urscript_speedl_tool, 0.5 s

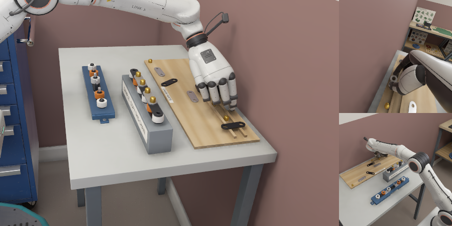R 219 511 956, 37 92 11, 28 0 -96, 13, tips 22 43 177, 22 91 178, 9 62 105, -14 57 94, -30 56 84. Base. Camera 1392, 4 51 86, 100 -8 0

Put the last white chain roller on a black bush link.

speedl(in_tool([-0.002, -0.001, -0.001, 0.00, 0.00, 0.00]), a=5)
rq_move(255)
set_thumb([0.000, 0.013, -0.004])
set_index([0.002, -0.013, -0.004])
set_middle([0.000, 0.000, -0.012])
set_ring([0.000, 0.000, -0.010])
set_little([0.002, 0.002, -0.008])
set_base([0.000, 0.000, 0.000])
